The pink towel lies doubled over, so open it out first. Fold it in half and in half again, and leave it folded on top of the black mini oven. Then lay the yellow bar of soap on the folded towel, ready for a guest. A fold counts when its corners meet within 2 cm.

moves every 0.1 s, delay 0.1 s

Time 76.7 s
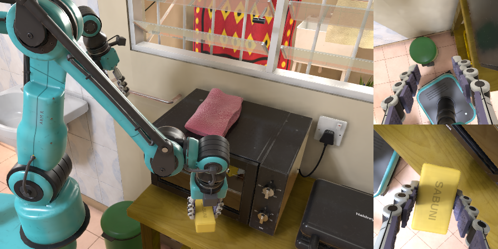C533 R511662399498597525600501507049e437535389 L441613486517594530587500450051e340534414

R491421509501509500500
R491422512501511500500
R492423516500513500500
R494426524500515500500
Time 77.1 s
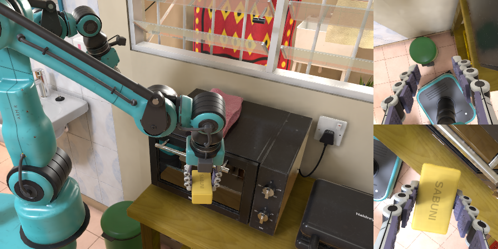C533 R508635402500597525600501497049e414532391 L441613486517594530587500450051e340534414

R497431533500517500500
R501442547501517499500
R504454559501515499500
R507465568501513499500
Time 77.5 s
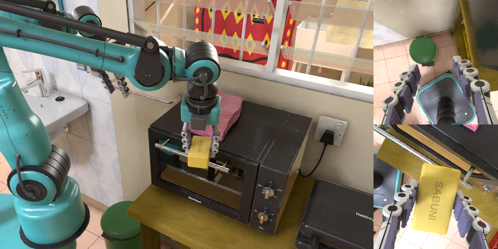C533 R507617411504597524598501482049e400533390 L441613486517594530587500450051e340534414

R508472573501512500500
R510477575502511500500
R510481576502509500500
R510485576502507499500
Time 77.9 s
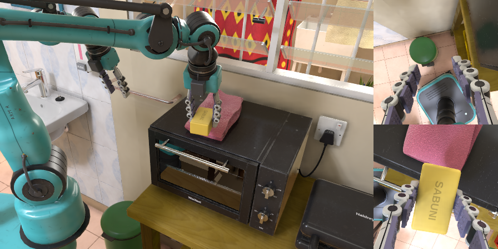C533 R510606435508597523595500467049e403533388 L442613486517594530587500450051e340534414

R511490575501505499500
R514501568
R519513558501502500500
R519520543
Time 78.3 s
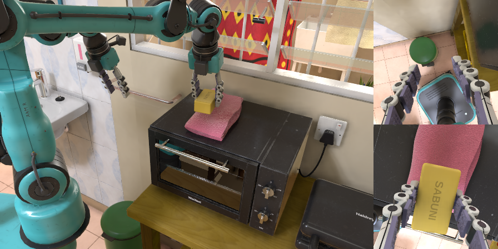C533 R514605458510597522593500462049e413532391 L441613486517594530587500450051e340534414

R518521530
R511514518
hold
hold
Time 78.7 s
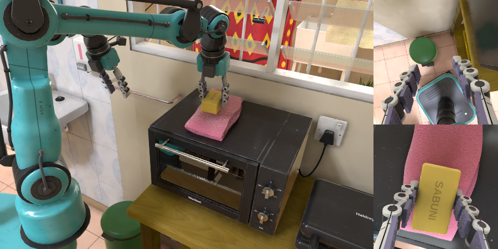C533 R520611468509597523592500462049e423533397 L442613486517594530587500450051e340534414

hold
hold
hold
R501504504
R503510508
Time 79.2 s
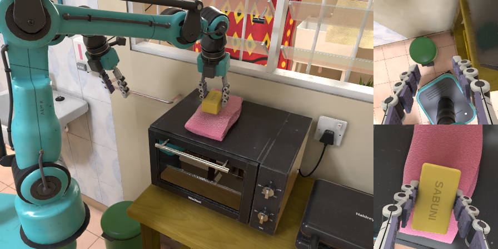C533 R520611468509597523592500462049e424533398 L441613486517594530587500450051e340534414

R504513511
R504514511
R502512509
R501511506
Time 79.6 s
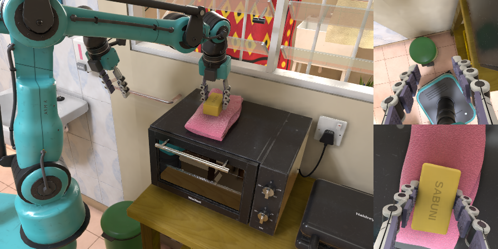C533 R522616471509597523592500462049e427534400 L442613486517594530587500450051e340534414

R500506503
R500503501
hold
hold
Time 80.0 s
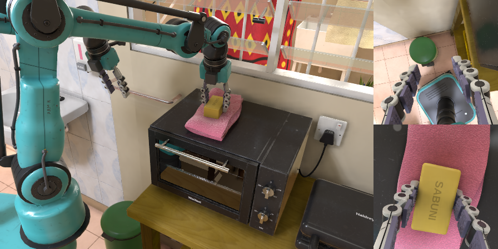C533 R522619473509597523592500462049e429534401 L441613486517594530587500450051e340534414

hold
R499499500500500499521
hold
hold
hold
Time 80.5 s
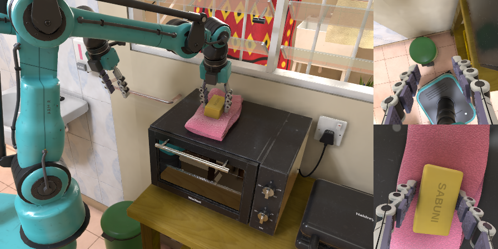C533 R522619473510597523592500462068e429534401 L441613486517594530587500450051e340534414

hold
hold
R498496498
R498487497
